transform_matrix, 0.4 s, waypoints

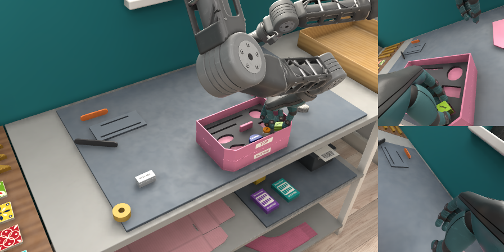R 160 -27 886, 0 0 -100, 85 53 0, 25, tips 15 26 124, 23 66 125, 6 67 125, -10 40 66. L -77 13 843, -4 -7 -100, -75 -65 8, 17, tips 15 -30 124, 24 -62 126, 6 -63 125, -10 -43 55. Base. Camera -688 683 1560, 66 -40 -64, -52 -86 0
right matrix: -0.533 0.846 -0.004 0.160 0.846 0.533 0.003 -0.027 0.004 -0.001 -1.000 0.886; gripper: 0.025; thumb: 0.015 0.026 0.124; index: 0.023 0.066 0.125; middle: 0.006 0.067 0.125; ring: -0.010 0.040 0.066
left matrix: 0.658 -0.752 -0.041 -0.077 -0.753 -0.654 -0.073 0.013 0.028 0.079 -0.997 0.843; gripper: 0.017; thumb: 0.015 -0.030 0.124; index: 0.024 -0.062 0.126; middle: 0.006 -0.063 0.125; ring: -0.010 -0.043 0.055
base: 0.000 0.000 0.000

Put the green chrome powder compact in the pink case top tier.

right gripper: 0.026; index: 0.023 0.066 0.126; ring: -0.010 0.040 0.065
left matrix: 0.651 -0.759 -0.035 -0.076 -0.759 -0.647 -0.071 0.013 0.031 0.072 -0.997 0.839; gripper: 0.003; thumb: 0.016 -0.043 0.120; index: 0.023 -0.054 0.123; middle: 0.006 -0.058 0.123; ring: -0.010 -0.042 0.056
